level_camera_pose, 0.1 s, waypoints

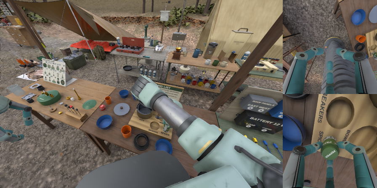R 201 678 372, 0 100 0, 55 0 84, 46, tips 0 -30 147, 27 16 148, -27 16 148. L -402 295 148, 0 100 0, 26 0 96, 40, tips 0 28 147, 24 -14 147, -24 -14 147. Base. Head -15 42. Camera 759, 0 67 74, 100 0 0
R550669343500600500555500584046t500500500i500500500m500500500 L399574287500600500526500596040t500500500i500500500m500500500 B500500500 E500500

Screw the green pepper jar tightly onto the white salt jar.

R550670343500600500551500586029t500514493i482489491m519489491 L400574287500600500527500596040i500499501
